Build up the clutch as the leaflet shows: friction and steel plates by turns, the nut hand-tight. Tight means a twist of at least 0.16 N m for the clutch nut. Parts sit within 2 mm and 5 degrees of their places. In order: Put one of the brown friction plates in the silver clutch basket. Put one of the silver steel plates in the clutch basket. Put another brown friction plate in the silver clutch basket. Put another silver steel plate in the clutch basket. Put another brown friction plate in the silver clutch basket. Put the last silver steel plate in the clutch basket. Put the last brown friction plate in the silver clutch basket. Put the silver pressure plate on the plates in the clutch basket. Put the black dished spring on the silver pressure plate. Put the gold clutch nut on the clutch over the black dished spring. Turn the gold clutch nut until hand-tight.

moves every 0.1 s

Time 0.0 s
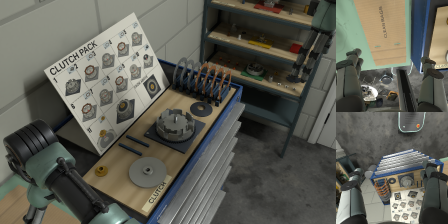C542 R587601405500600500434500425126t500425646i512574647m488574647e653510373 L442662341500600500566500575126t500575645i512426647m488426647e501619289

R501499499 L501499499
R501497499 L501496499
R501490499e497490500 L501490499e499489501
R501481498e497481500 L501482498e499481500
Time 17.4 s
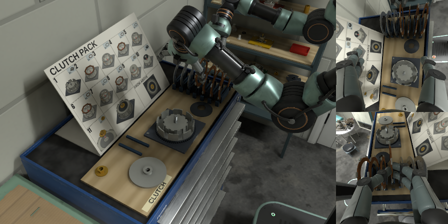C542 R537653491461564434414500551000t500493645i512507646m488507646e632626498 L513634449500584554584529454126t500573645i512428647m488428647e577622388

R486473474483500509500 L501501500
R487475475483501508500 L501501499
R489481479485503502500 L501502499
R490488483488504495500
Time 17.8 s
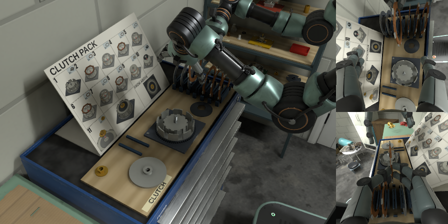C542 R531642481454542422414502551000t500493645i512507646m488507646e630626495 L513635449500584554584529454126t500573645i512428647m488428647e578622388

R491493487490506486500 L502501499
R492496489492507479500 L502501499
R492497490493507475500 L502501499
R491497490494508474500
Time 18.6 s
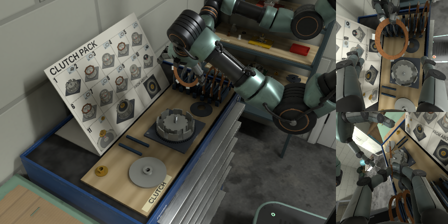C542 R522639471467550420451564560000t500493645i512507646m488507646e616617491 L513637448500584554584530454126t500573645i512428647m488428647e578623388

R490499491494508473500 L502499500
R491499492494508474500
R492499492494507476500
R493499493495506479500 L502499499
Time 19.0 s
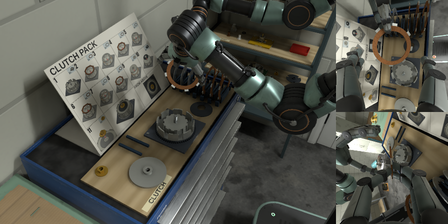C542 R517640468477552418485581556000t500493645i512507646m488507646e607609492 L513637448500584554584530454126t500573645i512428647m488428647e578623388

R495499495497504485500
R497499497498503491500
hold
hold
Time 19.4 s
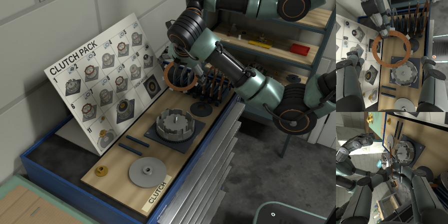C542 R515640466482553417501585553000t500493645i512507646m488507646e603603493 L513637448500584554584529454126t500573645i512428647m488428647e579623388

hold
hold
hold
L502499501
hold
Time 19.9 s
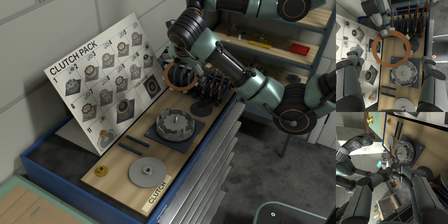C542 R515640466482553417500585553000t500493645i512507646m488507646e603604493 L513637448500584554584529454126t500573645i512428647m488428647e579623388

hold
hold
L501502502499499500500
L501505505
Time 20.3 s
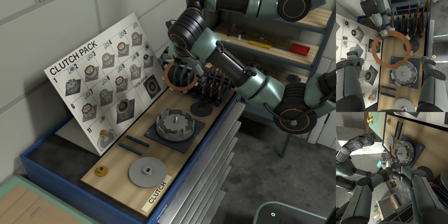C542 R515640466482553417500585553000t500493645i512507646m488507646e603604493 L513638449500585553584529454126t500573645i512428647m488428647e579623388

L501511509498499501500
L501516512496500501500
L501515511496500501500
L501511509
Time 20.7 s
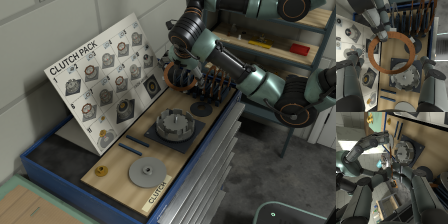C542 R515640466482553417500585553000t500493645i512507646m488507646e603604493 L513644453499587550584528453126t500573645i512428647m488428647e581623393

L501506505499499501500
hold
hold
hold
Lt500491500i500508500m500508500
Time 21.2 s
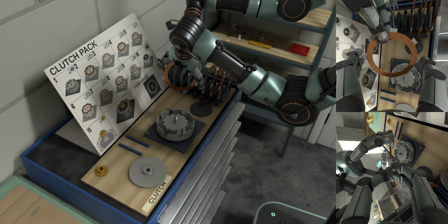C542 R515640466482553417500585553000t500493645i512507646m488507646e603604493 L513645454498587549584528454126t500573645i512428647m488428647e582623395

Lt500487500i500512500m500512500
Lt500488500i500511500m500511500
Lt500500501i500499500m500499500
Lt500497502i500502501m500501501
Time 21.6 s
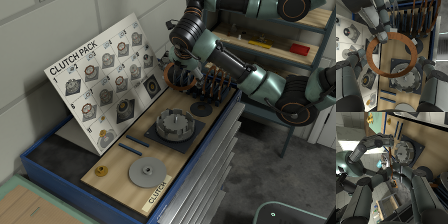C542 R515640466482553417500585553000t500493645i512507646m488507646e603604493 L513645454498587549584528454116t500567645i512434646m488435646e582623395

Lt500491503i500507502m500505502
Lt500489503i500510502m500508502
hold
Lt500488502i500511502m500509501
Lm500508501
Lm500506501
hold
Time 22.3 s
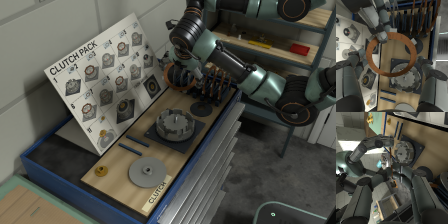C542 R515640466482553417500585553000t500492645i512507646m488507646e603604493 L513645454498587549584528454112t500566646i512435647m488438647e582623395

hold
Rt500510495i500492496m500492496
Rt500499500i500499500m500499500
Rt500498500i500501500m500501500
Rt500498500i500503500m500503500
Rt500497500i500504500m500504500
R502499499t500496500i500506500m500505500
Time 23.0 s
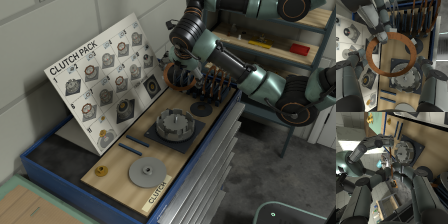C542 R515640466482553417500585553003t500489645i512510647m488510647e603604493 L513645454498587549584528454112t500566646i512435647m488438647e582623395

Ri500504500
hold
Rt500499500i500501500
Rt500499500m500501500
R502498500
R502498501
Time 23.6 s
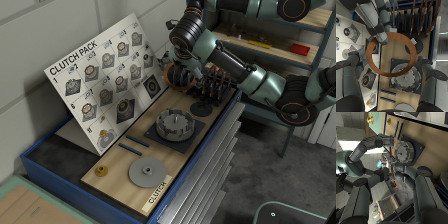C542 R515640466482553417500585553011t500485645i512514647m488514647e603604493 L513645454498587549584528454112t500566646i512435647m488438647e582623395

R504495508
R506490519
R507490528502498503500 L501500499499500500500i500512502
R507496531504496507500 L501500498
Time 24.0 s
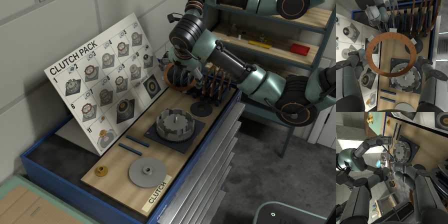C542 R517637475482554418497583555012t500485645i512514647m488514647e604603497 L513645454498587549584528454112t500566646i512435647m488438647e582623395

R507503532507492512500 L501503494495500500500
R507506534511488518500 L499509486490499500500
R507507536514486522500 L497515478485498499500
R507508537514485524500 L496521470480498498500
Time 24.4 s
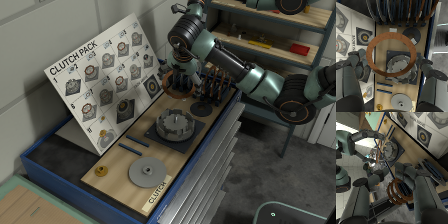C542 R519640488480560423471572563012t500485645i512514647m488514647e605602504 L512649448498593537585521452112t500566646i512435647m488438647e581622396

R508509537515484525500 L495523467478498499500
R508509537515483526500 L495525467477498499500
R507510534515483525500 L496523473481498499500
R506511531515484526500 L498523480486498499500
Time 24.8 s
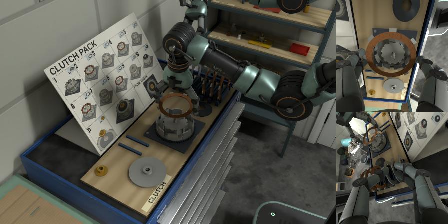C542 R521645505473569432432536563012t500485645i512514647m488514647e609604510 L509661434500600506587503450112t500566646i512435647m488438647e580621397

R506517522515485524500 L499521488492499500500
R505525513513486522500 L501519494496500500500
R503526506510489517500 L501513498
R502521502507493511500 L501508499
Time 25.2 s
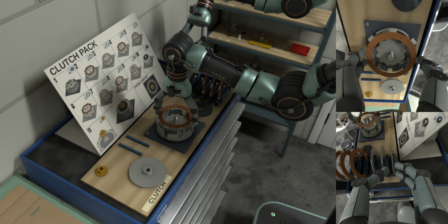C542 R523654511466571438416507554012t500485645i512514647m488514647e614609511 L509668432500600501587500451112t500566646i512435647m488438647e580621397

R502512500504496506500
hold
hold
hold
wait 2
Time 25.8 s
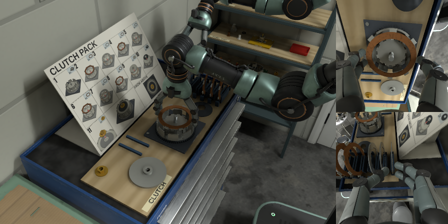C542 R523657511464571439414500551012t500485645i512514647m488514647e615610510 L509669432500600501587500451112t500566646i512435647m488438647e580621397

R501499498
hold
R501498498
hold
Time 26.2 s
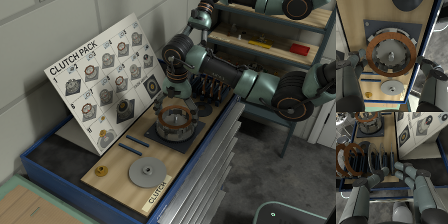C542 R523657511464571439414500551012t500485645i512514647m488514647e615610510 L509669432500600501587500451112t500566646i512435647m488438647e580621397

hold
hold
R500501497 L501501500i500513503m500504501
R499504495 L501502500
R497507491500500501500 L501503500
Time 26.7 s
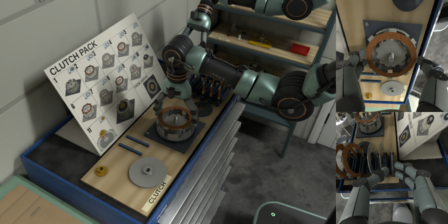C542 R522658510464571439414501551012t500485645i512514647m488514647e615610510 L509669432500600501587500451112t500565646i512435647m488438648e580621397

R495510488 L501504499501500500500
R496509489 L501503499
R497506492t500504500i500496500m500496500
R499502496i500495500m500495500
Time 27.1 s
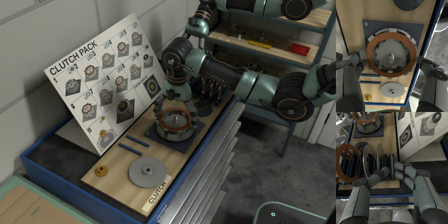C542 R520662506464571439414500551008t500487645i512512647m488512647e613609508 L509671432500600501587500451112t500565646i512436647m488438648e580621397

Rt500504500i500495500m500495500 L502499500
Rt500504500i500495500m500495500
Rt500504500i500495500m500495500
Rt500504500i500495500m500495500 L501499499
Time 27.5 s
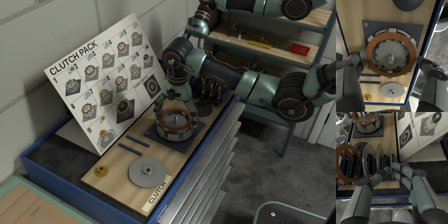C542 R520662506464571439414500551000t500491646i512507647m488507647e613609507 L509671432500600501587500451110t500565646i512438648m488437647e581621397

Rt500503498i500497498m500497498 Lm500507501
Rt500511494i500491495m500491495
Rt500518489i500486492m500486492
Rt500520489i500485492m500485492
Rt500519490 Lt500492501i500507501m500505501
Rm500486493 Lt500497500i500502500m500502500
Lt500501500i500499500m500499500
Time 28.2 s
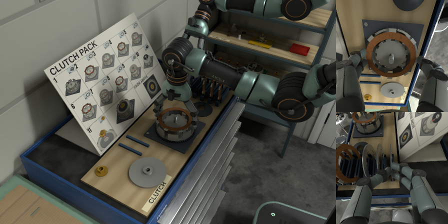C542 R520662506464571439414500551000t500492644i512506646m488506646e613609507 L509671432500600501587500451111t500565646i512438648m488438647e580621397

Lt500502500i500498500m500498500
Lt500503500i500497500m500496500
Lt500503500i500497500m500495500
Lt500502501i500498501
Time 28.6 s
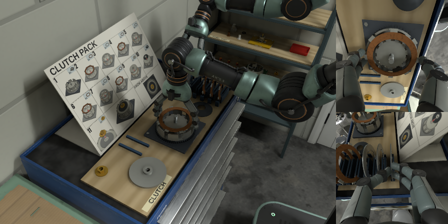C542 R520662506464571439414500551000t500492644i512506646m488506646e613609507 L509671432500600501587500451119t500570645i512433647m488433647e581621397

hold
Lt500501500i500499500m500499500
hold
Li500499499m500499500
L501498499
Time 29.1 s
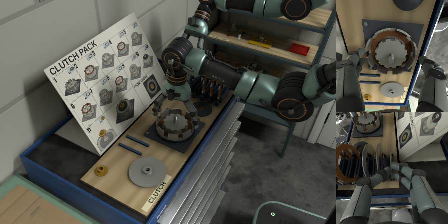C542 R520662506464571439414500551000t500492644i512506646m488506646e613609507 L509671432500600501587500451123t500571646i512431647m488431647e581621397

L501495499
L501486499
R502498499 L501478500501500500500
R502492499 L501474500503500500500
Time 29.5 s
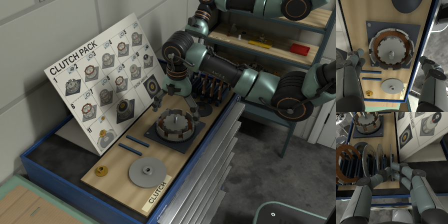C542 R520662506464571439414500551000t500492644i512506646m488506646e613609507 L509665432500600502587501451123t500571646i512431647m488430647e580621397

R501485498 L501475499505501500500i500499500
R499479494497500503500 L501477498508501500500
R496478488492500505500 L502480498510501500500t500498500i500501500m500502500
R492476482488500507500 L502481497511501500500t500496501i500502501
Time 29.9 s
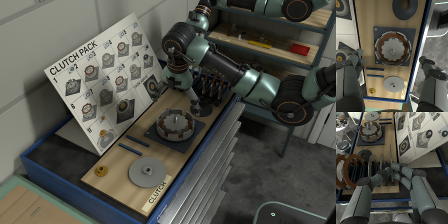C542 R518654503460564434414499551000t500492644i512506646m488506646e614610507 L509656432500599514586507450122t500570646i512431647m488432647e579621393

R488472477485500509500 L501481498512501500500t500499500i500502500
R487473474483500509500 L500481498512501501500t500497500i500502500m500501500
R488475474483500508500 L501481498511501501500t500501499i500500499m500500499
R491480476485502503500 L502481500511501500500t500497500i500501500m500502500
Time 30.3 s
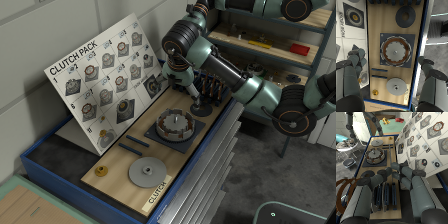C542 R512643492454543422414501551000t500493644i512506646m488506646e612609506 L509648432499595530585516450118t500568646i512433647m488433647e577623386

R496485478487504496500 L503481503512501500500t500502499i500499499m500499499
R502491480490506487500 L503480506512501500500t500501500
R505495481492507480500 L504481508512501501500t500502500
R506496482493508475500 L504482509511501501500m500499500
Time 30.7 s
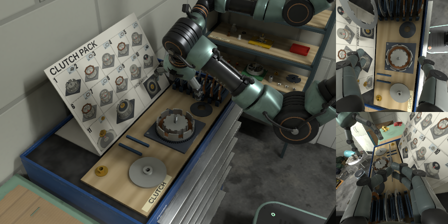C542 R512640484456542421422526557000t500493644i512506646m488506646e612611501 L510640435499589545585525453120t500569646i512432646m488432646e576623380

R505496482493508473500 L504485510510501500500
R505497482493508472500 L504489511508501500500
R504497482493508472500 L504493512505500500500
R504497482493508473500 L504497512
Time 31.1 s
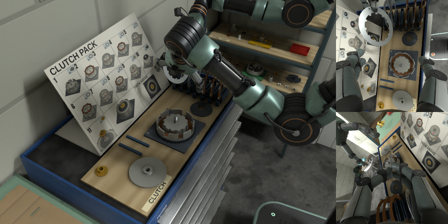C542 R513640477465550421447559561000t500493644i512506646m488506646e610611497 L511637440500584554584529455120t500569646i512432646m488432646e576623379

R504497483493508473500 L505498512
R505498483493508472500 L505499512
R504498483493508472500 L505498512
R504499484494507475500 L504499511
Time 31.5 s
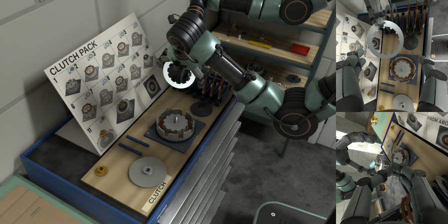C542 R515640470476553419481580558000t500493644i512506646m488506646e606607494 L512636445500584554584529455120t500569646i512432646m488432646e578623384

R504499486495506479500 L504499509
R504499489496505485500 L503499507
R503499493497503491500 L503499505
R503499497499501496500 L502499502
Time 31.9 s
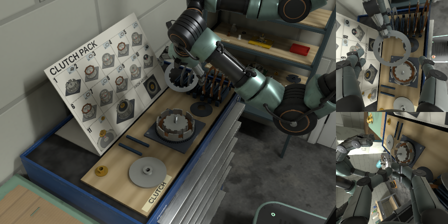C542 R515640466482553417500584554000t500493644i512506646m488506646e604604492 L513637447500584554584529455120t500569646i512432646m488432646e579623387

R502498499
R502498500500500500500
hold
hold
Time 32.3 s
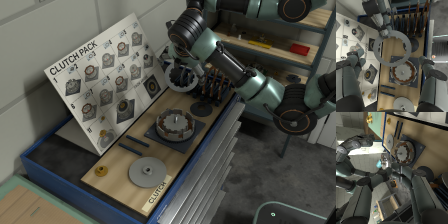C542 R515640466482553417501584554000t500493644i512506646m488506646e603604492 L513637447500584554584529455120t500569646i512432646m488432646e579623388

L502502502500498499500
L502506505500495497500
L502513509499490495500
L502517512499486493500
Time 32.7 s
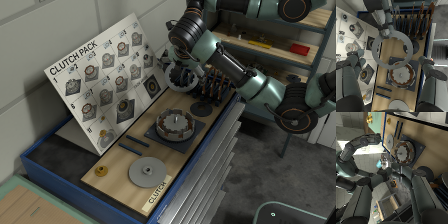C542 R515640466482553417501584554000t500493644i512506646m488506646e603604492 L513639449499585553588525461120t500569646i512432646m488432646e580623389

L503517512499487493500
L503513509499490494500
L502507505499494497500
L501502502500497499500
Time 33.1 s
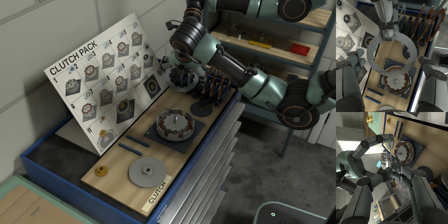C542 R515640466482553417501584554000t500493644i512506646m488506646e603604492 L513646453499586552595517475120t500569646i512432646m488432646e583624393

L501499500
L501499499500500500500
hold
Lt500491500i500509500m500509500
Lt500488500i500513500m500512500
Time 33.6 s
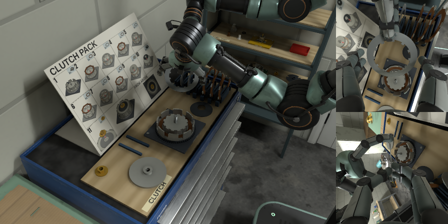C542 R515640466482553417501584554000t500493644i512506646m488506646e603604492 L513646453499586552595517475116t500567646i512434646m488434647e583624393

Lt500489500i500512500m500512500
Lt500497500i500501500m500505500
Lt500501501i500503501m500502501
Lt500496502i500507501m500505501
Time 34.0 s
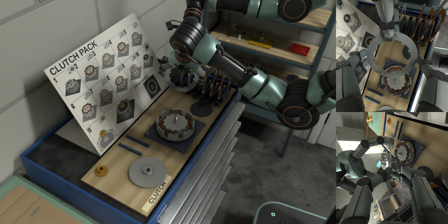C542 R515640466482553417501584554000t500493644i512506646m488506646e603604492 L513646453499586552595517475105t500562646i512440646m488441646e583624393

Lt500491503i500510502m500508502
Lt500490502m500507501
Lt500487501i500511501m500510501
hold
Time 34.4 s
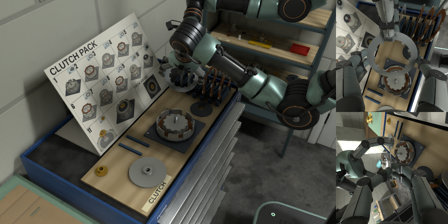C542 R516640466482553417501584554000t500493644i512506646m488506646e603604492 L513646453499586552595517475102t500561646i512442647m488443647e583624393

hold
Lt500488501
hold
Rt500509496i500492497m500493497
Rt500499500i500499500m500499500
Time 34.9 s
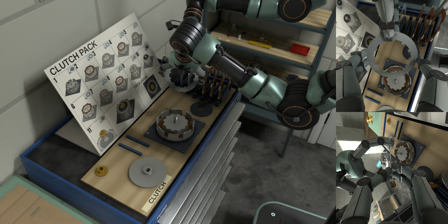C542 R516640466482553417501584554000t500492645i512506646m488507646e603604493 L513646453499586552595517475102t500561646i512442647m488443647e583624393

Rt500499500i500501500m500501500
Rt500498500i500503500m500502500
R502500499t500497500i500505500m500503499 Lt500487501i500510501m500506500
Ri500505500m500503499
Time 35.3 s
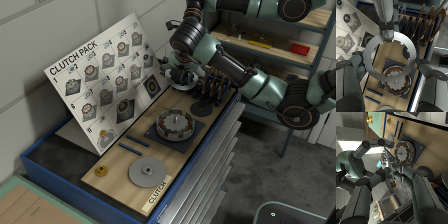C542 R515640466482553417501584554004t500488645i512509646m488510646e603604493 L513646453499586552595517475094t500559646i512446647m488448647e583624393

Rt500497499 Li500510500
Li500508500
Rt500499500 Lt500489500
Lt500491500i500505500m500503500
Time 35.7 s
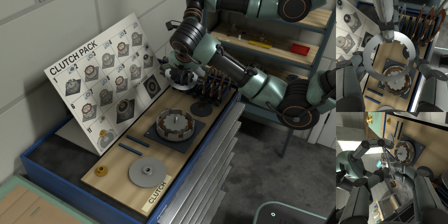C542 R515640466482553417501584554008t500486644i512511646m488512646e603604492 L513646453499586552595517475093t500558646i512448646m488449647e583624393

R502498500t500501500 Lt500493500m500502500
R502497501 Lt500495501i500504501m500501500
R505494508 Lt500496501i500503501
R509490518 Lt500498501i500502501m500500501
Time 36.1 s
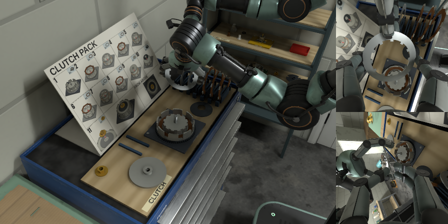C542 R516639468482553417501584554008t500487644i512511646m488512646e603604493 L513646453499585552595517475095t500559646i512447646m488448647e583624393

R515491524502498503500i500502500m500501500 L502499499t500498500
R521496523504495507500t500499501 L502500499499500500500t500495500m500501500
R526502521507492513500m500502501 L500503495495502500500t500491501i500505501m500503500
R530505521511488519500t500498501 L498507488490505501500t500487501i500507500m500506500
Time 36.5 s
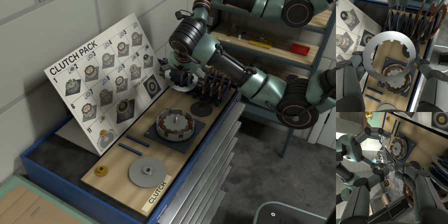C542 R525638478481557420485579560010t500486645i512513646m488513646e609610496 L513647452500588548595516472095t500559646i512446647m488447647e582624393

R532507522513485522500 L496512480486507501500i500508500
R533508522514484524500 L494518474482508501500t500487500i500510500m500508500
R533509523515483525500 L493522471479509501500t500489500i500508500m500506500
R533508523515483526500 L494522471478510501500t500492501i500506501m500504501
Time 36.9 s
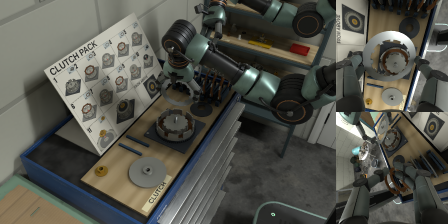C542 R538642487476566429447552566011t500485645i512513646m488514647e622620498 L510655441503597523590508458093t500558645i512448646m488449646e579621395

R530509520514483525500 L495521474480509501500t500494501i500505501m500502501
R528512518515483525500 L496521478483508502500t500495501i500504501
R521518512514484523500 L497520486489505502500t500496501i500503501m500502500
R513525507512486521500 L499520492494503501500m500501500
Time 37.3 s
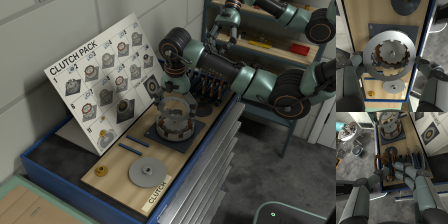C542 R548649494468571437420515558011t500485645i512513646m488514647e636627500 L508665432502600502586499448095t500560646i512448646m488449647e578620397

R506527502509489516500 L500517496t500496500
R502519500506494510500 L501511498
R501511499503497505500 L501506499t500495500
R501504500501499502500 L501502500i500504500m500502500
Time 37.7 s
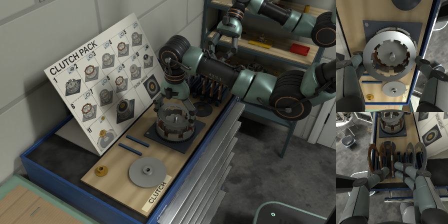C542 R548656495464571439414500551011t500485645i512513646m488514647e641629499 L508669432502600501585499448095t500560645i512447647m488448647e578620397

hold
L501498500
Lm500501500
Lt500496501
Li500503500
